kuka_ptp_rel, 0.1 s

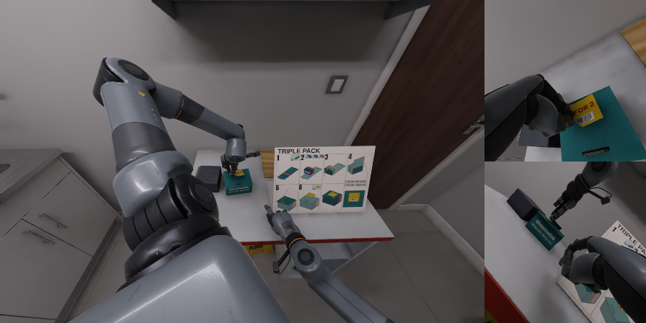R joints 53 16 -98 82 -50 -19 104, 379 264 49, 26 46 -85, 18 84 51, 0, tips 36 77 95, 29 110 120, 6 40 65, -13 37 59. L joints 33 114 -70 112 -120 57 -69, 350 546 111, -3 -5 -100, -17 -98 5, 0, tips 17 -39 123, 24 -50 125, 6 -54 122, -14 -43 56. Torso joints 752. Base. Head 57 43. Camera 95 70 672, 40 61 -68, 84 -55 0

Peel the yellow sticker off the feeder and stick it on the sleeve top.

R: PTP_REL {A1 -0.04, A2 -0.21, A3 0.12, A4 -0.29, A5 -0.22, A6 0.42, A7 -0.01}
L: PTP_REL {A1 0.12, A2 -0.32, A3 0.27, A4 0.26, A5 -0.41, A6 0.09, A7 -0.41}
SET_base({forward 3.2, left 0.0, turn_left 0.85})
